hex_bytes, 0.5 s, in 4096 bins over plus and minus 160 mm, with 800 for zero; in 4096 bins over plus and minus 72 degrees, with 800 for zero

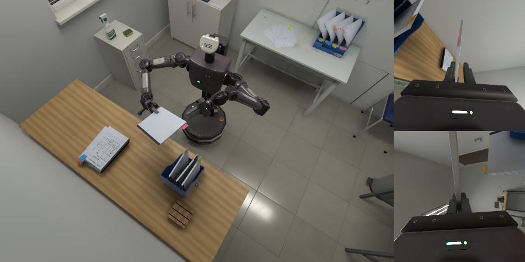R -223 1151 708, 54 -45 -71, 35 89 -30, 9. L -9 1030 624, -87 25 -42, -39 -88 28, 19. Base. Camera 2256, 3 89 45, 100 -3 0

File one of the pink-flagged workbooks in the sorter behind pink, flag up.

7D38168158027F9833FFF7FE8037FC800800800D42800800800
